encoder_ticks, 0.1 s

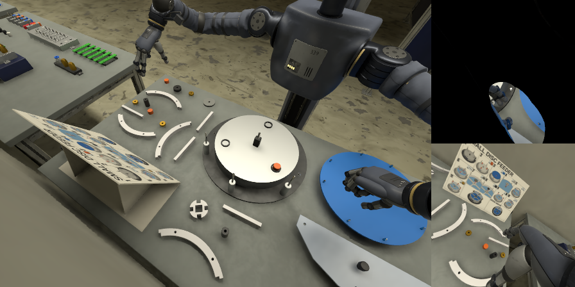R joints 27 75 2 112 72 -88 21, 480 -440 203, 0 0 -100, 100 -1 0, 96, tips 15 -12 123, 23 106 124, 6 106 125, -10 40 67, -21 38 64. L joints 86 66 -72 85 125 -108 -91, 449 358 177, 0 0 -100, 51 86 0, 33, tips 14 -23 124, 23 -71 125, 6 -71 125, -10 -40 66, -21 -39 60. Torso joints 603. Base. Camera 837 219 641, -45 -40 -80, -68 73 1
2354,2897,2067,3317,2872,1048,2281,96,15,-12,123,23,106,124,6,106,125,-10,40,67,-21,38,64,3024,2797,1231,3018,3472,819,1017,33,14,-23,124,23,-71,125,6,-71,125,-10,-40,66,-21,-39,60,603,0,0,2048

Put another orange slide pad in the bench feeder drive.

2367,2894,2057,3309,2874,1047,2272,95,15,-7,124,23,98,125,6,101,125,-10,40,67,-21,39,60,3024,2796,1231,3018,3472,819,1016,33,15,-23,124,23,-71,125,6,-71,125,-10,-40,66,-21,-39,60,603,0,0,2048
